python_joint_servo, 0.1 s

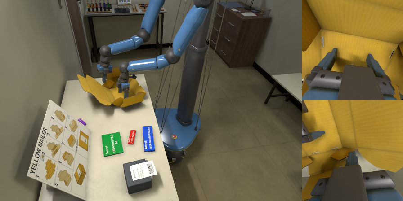R joints -12 19 72 -2 -82 -78, 581 -119 92, 18 0 -98, 98 0 18, 0. L joints -28 15 65 -4 -74 29, 493 12 16, 13 0 -99, 0 -100 0, 93. Torso joints 803. Base. Camera 841 1096 929, -36 -67 -65, -89 46 2
right.servo_j([-0.205, 0.340, 1.262, -0.037, -1.432, -1.364])
right.gripper.move(0.000)
left.servo_j([-0.488, 0.264, 1.138, -0.066, -1.287, 0.503])
left.gripper.move(0.093)
torso.move(0.803)
base.move(0.000, 0.000, 0.000)

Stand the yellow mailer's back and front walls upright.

right.servo_j([-0.226, 0.200, 1.438, -0.063, -1.368, -1.340])
left.servo_j([-0.494, 0.278, 1.077, -0.082, -1.245, 0.513])
left.gripper.move(0.094)
torso.move(0.802)
